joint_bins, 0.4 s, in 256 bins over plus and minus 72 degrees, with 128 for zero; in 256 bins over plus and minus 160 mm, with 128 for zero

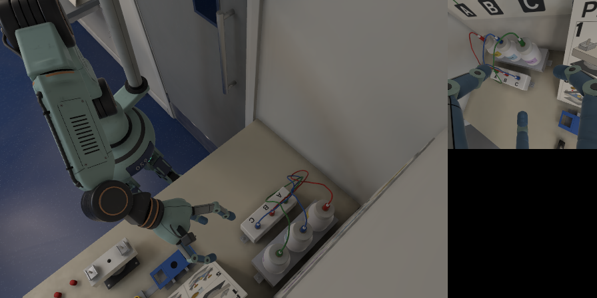R joints 32 9 109 63 50 53, 514 -136 263, 62 35 -70, -34 -68 -65, 96, tips 0 -56 147, 48 28 146, -48 28 146. Torso joints 269. Base. Camera 656 -250 922, -31 40 -86, 84 54 -5

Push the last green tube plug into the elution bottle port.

130 126 129 127 130 128 172 128 128 128 128 128 128 128 128 128 128 128 128 128
